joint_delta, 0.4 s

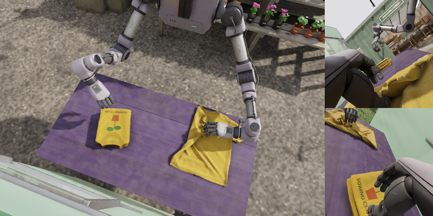R joints 38 16 98 53 -107 -37, 577 -256 159, 3 6 -100, 50 86 7, 36, tips 15 21 124, 23 73 125, 5 72 125, -13 73 122, -34 74 110. L joints 25 34 67 110 -96 -85, 506 305 37, 9 -67 -74, -10 73 -67, 37, tips 15 -21 125, 23 -72 125, 5 -73 125, -13 -73 122, -34 -74 109. Torso joints 391. Base. Camera 945 168 1138, -39 -13 -91, -33 94 1

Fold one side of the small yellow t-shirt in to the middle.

Rt500500500i500500500m500500500r500500500l500500500 L506512498510494506499t500500500i500500500m500500500r500500500l500500501 B500500500
